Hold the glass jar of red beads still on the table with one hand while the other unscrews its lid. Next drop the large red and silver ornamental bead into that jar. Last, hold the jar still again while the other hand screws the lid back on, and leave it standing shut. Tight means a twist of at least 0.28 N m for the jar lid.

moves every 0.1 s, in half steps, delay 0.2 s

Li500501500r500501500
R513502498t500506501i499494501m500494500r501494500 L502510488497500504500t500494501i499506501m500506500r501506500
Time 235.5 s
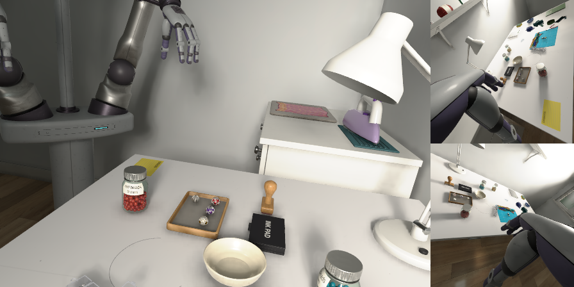C518 R385520418500600500563500422106t516488636i528615637m505616638r482616634 L469511483500600500438500579106t517512636i528385637m505384638r482384634

R531508496502502502500t500511501i499489501m500488500r501488500 L504524472494498507500t500489501i499511501m500512500r501512500
R553514492503502505500t500511501i499487500m500488500r501488500 L508540453489498512500t500488501i499513500m500512500r501512500
R569518490505504505500t500512500i499490500m500488500r501489500 L508550438486498518500t500489500i499511500m500512500r501512500
R582522488505506505500t500511500i499490500m500488500r501489500 L510560429482496521500t500495500i500501500m500501500r500505500
R588524489503508505500t500500499i500499500m500499500r501494500 L510566420479494524500t500482500i499508501m500506500r500504500
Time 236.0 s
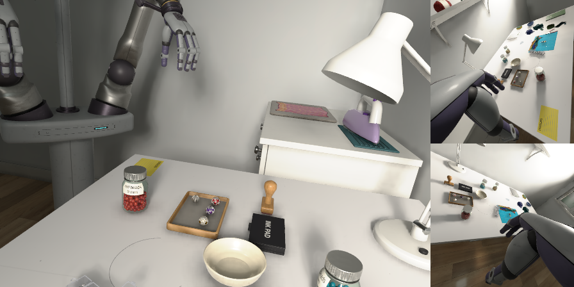C518 R397523416497600503561504421081t517503637i527600638m506601638r484601634 L470520471489599491437500578081t517497637i527400638m505399638r484399634

R590526488503510505500t500510500i499493500m500497500r501494500 L510572418476492526500t500498500i500502500m500503500
R590528488503512505500t500502500i500499500m500497500r500498500 L510574418474492527500t500490500i500506500m500505500
R590530488501514504500t500505500i500497500r500497500 L508574420469492531500t500506499i500499499m500501500
R590532488499516504500t500505500i500498500m500498500 L506574420469490533500
R590534488498518502500t501519498i499490499m500496499 L508574422467488534500
